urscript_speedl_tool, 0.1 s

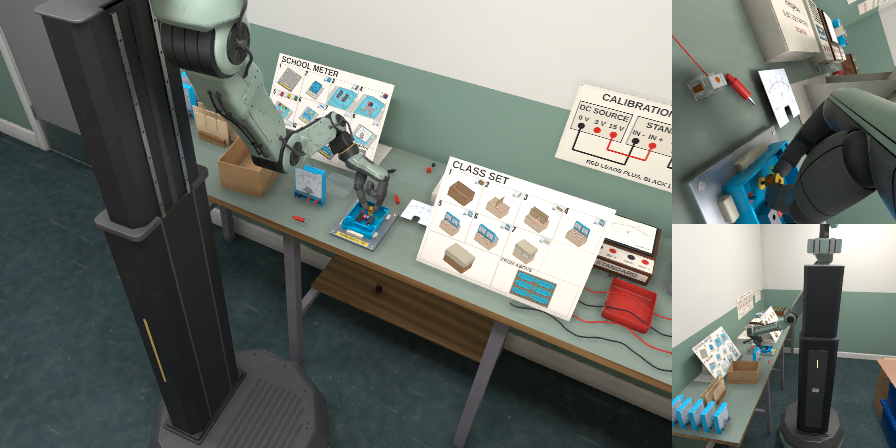R 131 1101 1259, 0 90 -43, 99 -5 -11, 2, tips 20 41 148, 22 69 149, 8 54 76, -13 51 67. Base. Camera 1947, 2 68 73, 100 -2 0

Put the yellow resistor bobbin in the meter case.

speedl(in_tool([-0.001, 0.002, 0.006, 0.00, 0.00, 0.00]), a=5)
rq_move(255)
set_thumb([0.000, 0.000, 0.000])
set_index([0.000, 0.000, 0.000])
set_middle([0.000, 0.000, 0.000])
set_ring([0.000, 0.000, 0.000])
set_base([0.000, 0.000, 0.00])
